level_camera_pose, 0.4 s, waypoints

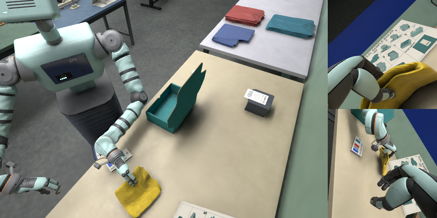R -445 666 139, 16 97 -17, 98 -13 16, 26, tips 13 20 104, 18 59 105, 4 59 105. L -153 713 176, 49 72 -49, -51 69 51, 12, tips 13 -16 105, 18 -41 105, 3 -41 106. Base. Camera 1579, -3 79 61, 100 4 0
R389667285516597483598487516026t500500500i500500500m500500500 L462678294549572451449569551012t500500500i500500500m500500500 B500500500

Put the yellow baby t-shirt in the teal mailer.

R388666285517597483598486515026 L460652295534588466438548562000t504464487i497522487m503513492
